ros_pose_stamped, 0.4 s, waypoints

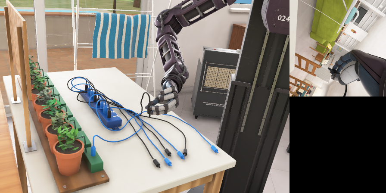R 467 -365 199, 76 -62 -21, 64 76 7, 8, tips 12 29 104, 20 50 105, 5 50 105, -9 36 47, -18 35 42. Base. Camera 1147 -227 536, -89 -21 -40, -27 96 9
pose: {position: {x: 0.4674, y: -0.3652, z: 0.1988}, orientation: {x: 0.288, y: 0.723, z: -0.188, w: 0.599}}
gripper: {position: 0.0081}
thumb: {thumb_x: 0.0124, thumb_y: 0.0289, thumb_z: 0.1041}
index: {index_x: 0.0195, index_y: 0.0497, index_z: 0.1049}
middle: {middle_x: 0.0051, middle_y: 0.0497, middle_z: 0.1047}
ring: {ring_x: -0.0089, ring_y: 0.0362, ring_z: 0.0470}
little: {little_x: -0.0183, little_y: 0.0351, little_z: 0.0424}
base: {forward: 0.0000, left: 0.0000, turn_left: 0.000}

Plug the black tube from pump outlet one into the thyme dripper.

pose: {position: {x: 0.4691, y: -0.3690, z: 0.1993}, orientation: {x: 0.285, y: 0.724, z: -0.189, w: 0.599}}
gripper: {position: 0.0000}
thumb: {thumb_x: 0.0134, thumb_y: 0.0479, thumb_z: 0.0961}
index: {index_x: 0.0185, index_y: 0.0407, index_z: 0.1019}
middle: {middle_x: 0.0050, middle_y: 0.0397, middle_z: 0.0997}
ring: {ring_x: -0.0091, ring_y: 0.0364, ring_z: 0.0469}
little: {little_x: -0.0180, little_y: 0.0351, little_z: 0.0423}
